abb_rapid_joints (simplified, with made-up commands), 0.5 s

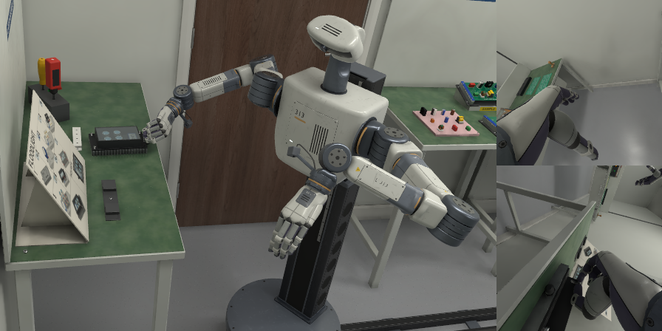R joints 103 147 -123 114 148 -34 -165, 262 -574 51, 76 -46 -45, 52 86 0, 0, tips 18 35 106, 19 54 107, 6 45 64, -10 43 57, -22 41 52. L joints 91 57 -70 120 68 -90 60, 524 218 245, 0 0 -100, -100 0 0, 96, tips 15 12 123, 21 -106 124, 4 -106 125, -13 -107 122, -28 -104 102. Torso joints 681. Base. Camera 1523 748 1130, -70 -48 -53, -63 76 14
T_ROB_R: MoveAbsJ [102.9,146.9,-122.7,113.5,148.2,-33.9,-164.7], v10, fine, tool0;
T_ROB_R: g_MoveTo 0.0;
T_ROB_R: Set_thumb [17.8,34.5,106.4];
T_ROB_R: Set_index [19.3,53.5,107.5];
T_ROB_R: Set_middle [6.3,44.7,63.9];
T_ROB_R: Set_ring [-9.7,42.6,57.1];
T_ROB_R: Set_little [-21.6,41.1,52.3];
T_ROB_L: MoveAbsJ [90.8,56.8,-70.2,119.7,67.9,-89.6,59.6], v10, fine, tool0;
T_ROB_L: g_MoveTo 96.0;
T_ROB_L: Set_thumb [15.0,12.0,123.1];
T_ROB_L: Set_index [21.1,-105.7,124.2];
T_ROB_L: Set_middle [4.0,-106.2,125.3];
T_ROB_L: Set_ring [-12.6,-106.9,121.5];
T_ROB_L: Set_little [-28.1,-104.4,102.2];
Set_torso [681.3];
Set_base [0.0,0.0,0.0];

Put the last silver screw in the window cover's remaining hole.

T_ROB_R: MoveAbsJ [103.2,146.7,-123.3,113.3,148.2,-33.7,-165.0], v10, fine, tool0;
T_ROB_R: Set_thumb [18.2,37.9,104.9];
T_ROB_R: Set_index [19.9,50.2,105.4];
T_ROB_R: Set_middle [6.3,44.8,63.9];
T_ROB_R: Set_ring [-9.8,41.9,57.3];
T_ROB_R: Set_little [-20.9,40.9,52.8];
